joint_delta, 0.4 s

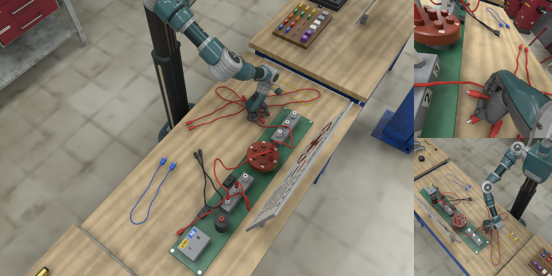R joints 59 10 -118 65 -116 82 24, 465 -97 801, 33 -6 -94, -55 -82 -13, 12, tips 18 27 107, 18 64 107, 6 44 74, -10 40 66, -22 39 59. Torso joints 890. Base. Camera 781 -1017 2181, -30 44 -85, 87 49 -5

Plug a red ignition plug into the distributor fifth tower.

R498504498502498498501501t499500500i499504502m500500500r500500500l500500500
